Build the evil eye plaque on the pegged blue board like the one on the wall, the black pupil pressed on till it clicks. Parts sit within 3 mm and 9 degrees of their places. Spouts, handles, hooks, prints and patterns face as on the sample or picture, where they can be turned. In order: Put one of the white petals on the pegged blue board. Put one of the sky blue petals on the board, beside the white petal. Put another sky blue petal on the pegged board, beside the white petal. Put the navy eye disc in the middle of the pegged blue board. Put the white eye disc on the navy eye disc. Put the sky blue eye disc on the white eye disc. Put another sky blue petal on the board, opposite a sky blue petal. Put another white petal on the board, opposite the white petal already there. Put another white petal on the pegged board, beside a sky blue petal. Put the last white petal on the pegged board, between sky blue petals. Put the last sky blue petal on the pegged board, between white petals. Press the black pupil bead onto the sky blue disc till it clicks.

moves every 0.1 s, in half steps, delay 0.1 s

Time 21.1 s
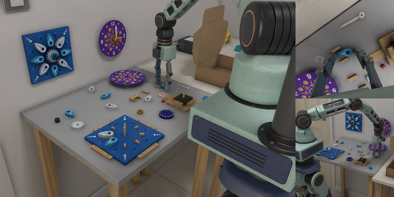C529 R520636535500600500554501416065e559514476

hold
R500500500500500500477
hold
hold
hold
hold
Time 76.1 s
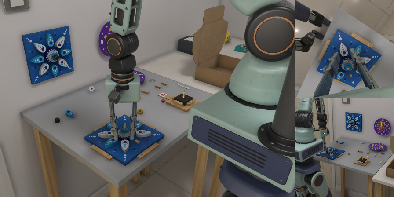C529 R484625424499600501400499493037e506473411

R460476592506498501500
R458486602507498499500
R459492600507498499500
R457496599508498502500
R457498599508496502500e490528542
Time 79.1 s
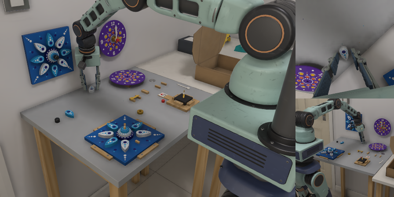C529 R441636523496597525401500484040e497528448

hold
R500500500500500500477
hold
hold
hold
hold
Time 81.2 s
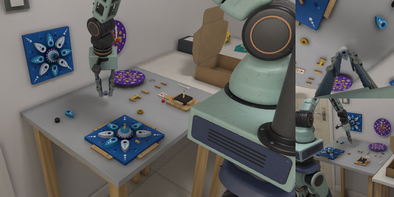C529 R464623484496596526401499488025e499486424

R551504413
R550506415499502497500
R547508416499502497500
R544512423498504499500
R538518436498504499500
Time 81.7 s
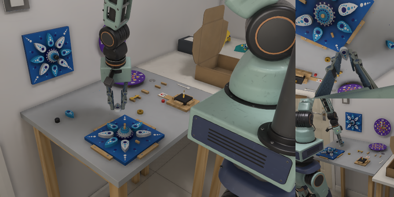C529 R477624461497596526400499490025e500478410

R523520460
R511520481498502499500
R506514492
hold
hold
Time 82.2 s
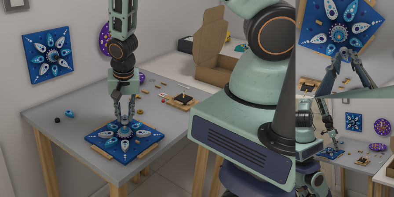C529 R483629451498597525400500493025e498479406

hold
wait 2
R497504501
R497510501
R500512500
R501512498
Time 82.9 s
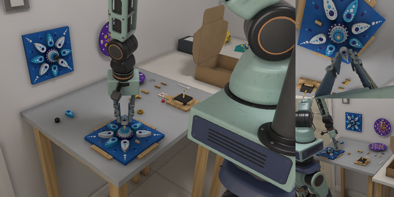C529 R483630451498597525400499493025e497480406

R500512500
R500510500
R500508500
R500508500
hold
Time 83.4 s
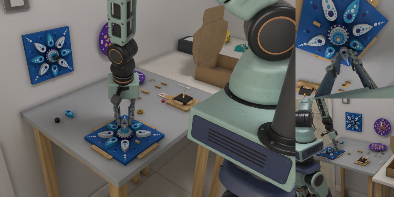C529 R483633451498597525400499493025e496482407

hold
hold
R500500500500500500510
R500500500500500500506
hold
hold
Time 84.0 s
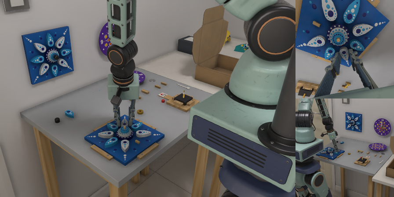C529 R483634451498597525400499493031e495483407

hold
hold
R500482500
R495464502500498500504
R470460513498492499500
R441468523495484497507
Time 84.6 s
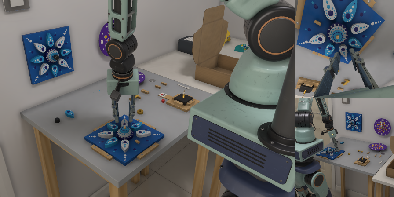C529 R482629451497597525400499492035e498480406

R422478530491478496500
R420488531491474496500
R416494534491472496500
R416498534489470495500
R416500534489470495500
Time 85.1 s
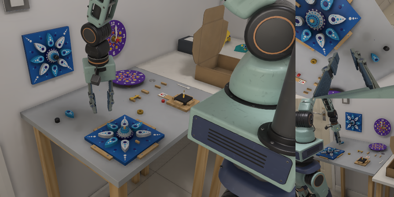C529 R460624459497599516405502469040e500481415

R417504532490472498500
R415506532490472498500e490556555
R420510531490472498500
R422514530490472498500
R431520526492472498500
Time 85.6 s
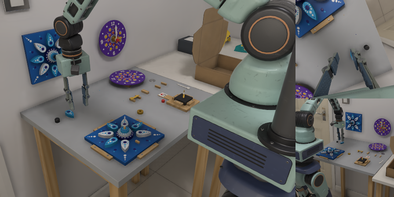C529 R438625468499600505417502444040e496496430

R455522517494476499500
R478522510494484499500
R492512503497492501500
R497504501
R500500500
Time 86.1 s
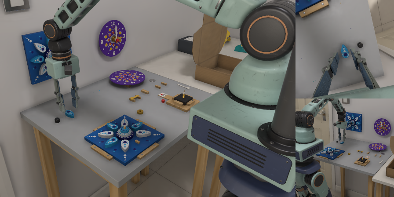C529 R429630471500600500427500432040e493511437

R500500500500500500500
hold
R500500500
R500502500
R501512498
R501522498
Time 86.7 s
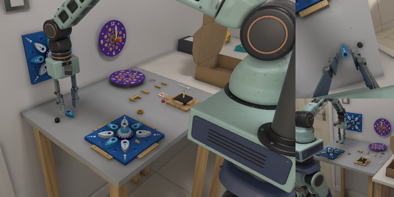C529 R429630471500600500427500431040e493511437

R501526498
R500524500
R500518500
R500510500
hold
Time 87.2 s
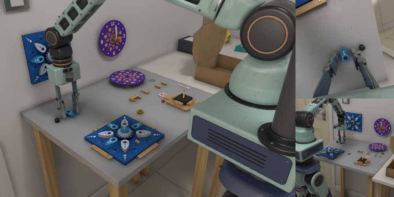C529 R430636471500600500427500432040e492515437

R500500500
R500500500500500500477
hold
hold
hold
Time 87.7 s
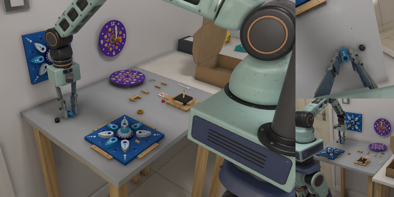C529 R430637471500600500427500432025e492515437

hold
hold
R500490500
R500472500
R512454492
R532446477500498500500
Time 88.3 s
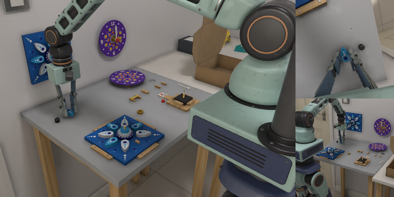C529 R430634471499600500427500431025e492513437

R552448464
R570458453498498499500
R579472448499496497500
R582480445
R583484443498498499500
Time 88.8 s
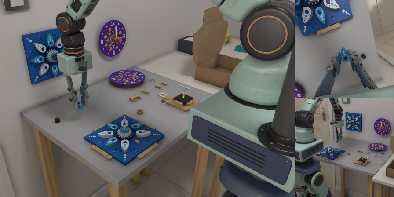C529 R445622461499600501429499430025e501490432

R584488442498496499500
R584494442
R584498442499496497500
R583500443
R586502442498498499500
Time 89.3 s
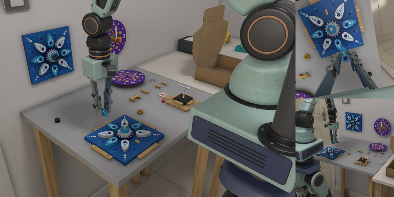C529 R468619445499600501431500428025e511475425

R584508442498496499500
R581514443
R573524450499496497500
R560534459
R542538471498498499500
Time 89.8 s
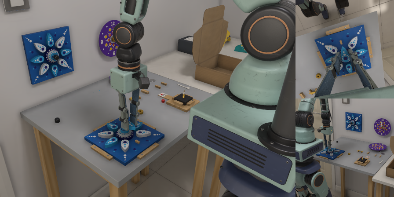C529 R490622430499600500433500426025e515469419

R518534489498498499500
R503524497
hold
R500502500
hold
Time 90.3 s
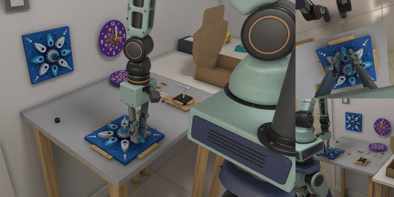C529 R496630426500600499434499425025e510474421

hold
R499502502
R501506503
R501510503500502500500
R499510502
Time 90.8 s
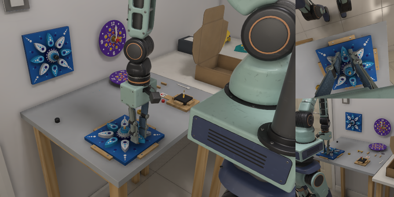C529 R496631426499600500434499425025e509474421

R500510500
R500510500
R500510500
R500510500
hold
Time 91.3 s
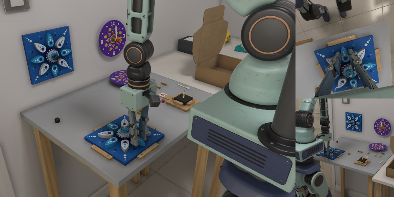C529 R496634427500600499434499425025e507477422

hold
R501502498500500500510
R501502498500500500506
R500500500
hold
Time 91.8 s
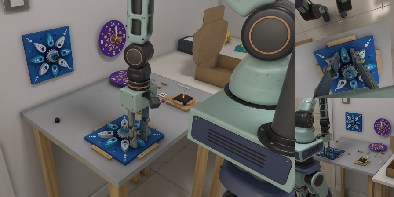C529 R496634426500600500434499425035e506478422

hold
hold
hold
hold
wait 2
R500482500
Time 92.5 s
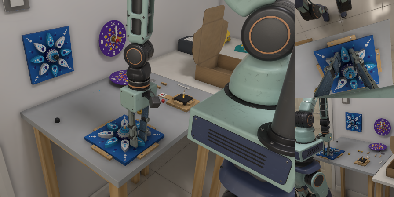C529 R496634427499600500434499425031e507477422

R497462501
R481448507
R461446517
R435460532
R416476539500502500500
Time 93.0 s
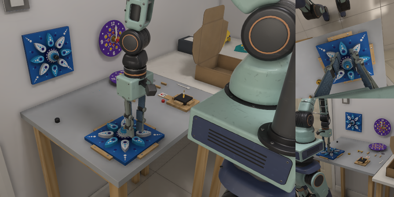C529 R492624428499600500434499425031e514470419

R408488542
R406494543500502500500
R406498543
R404502542502502501500
R406504543
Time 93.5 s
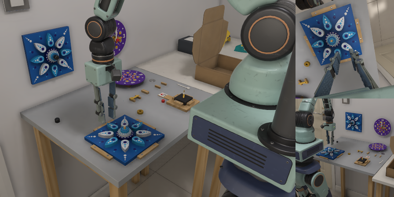C529 R467620439500600499432499426031e509475422

R406506543
R406508543
R407512541501502503500
R404516542
R406518543502502501500
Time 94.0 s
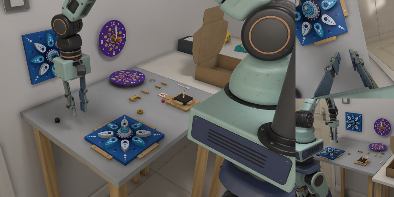C529 R441622451500600499432500427031e498490427

R417522537
R434526529501502503500
R458526520
R480524511
R494514504
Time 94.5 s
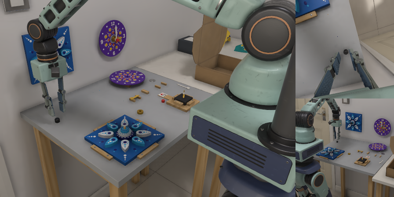C529 R422628459501600499430500428031e489511430

R497504501
hold
hold
R500510500
R500522500
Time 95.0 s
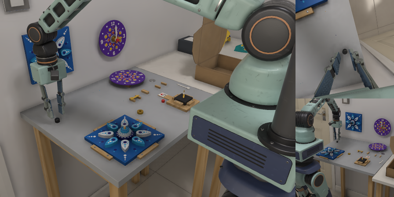C529 R421630460500600500430500428031e488513430

R500528500
R501526498
R501518498
R500510500
hold
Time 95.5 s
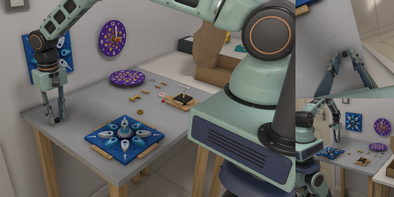C529 R421636460500600500430499428031e487517430

R500502500
R500500500500500500479
hold
hold
hold
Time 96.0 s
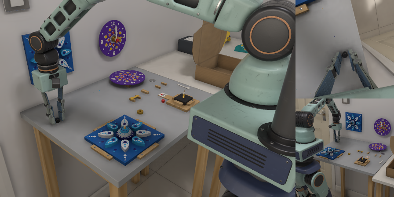C529 R421637460500600500430500428019e487517430

hold
R500500500500500500492
R500498500
R500482500
R505462498
R525446489e522438501
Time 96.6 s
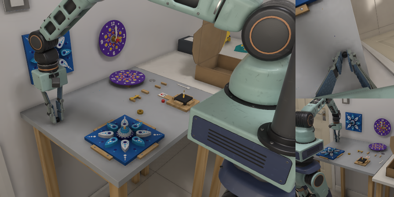C529 R421635460499600500430499428017e488516430

R545442483
R565448477
R579460472
R585472468
R587480467
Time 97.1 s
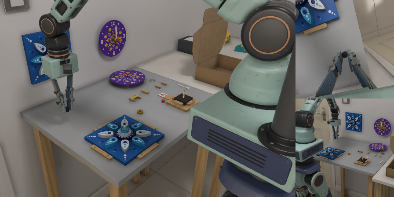C529 R435622455499600500430499428017e496494428

R589484468
R589488468
R590494467
R590498467
R589502468
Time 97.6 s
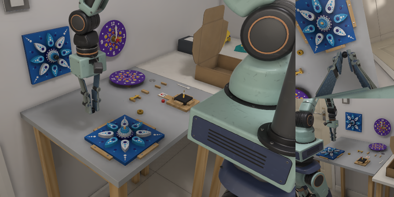C529 R459618446499600500430499428017e508478424

R587504469
R578510470
R567516474
R545520483498500499500
R521520492
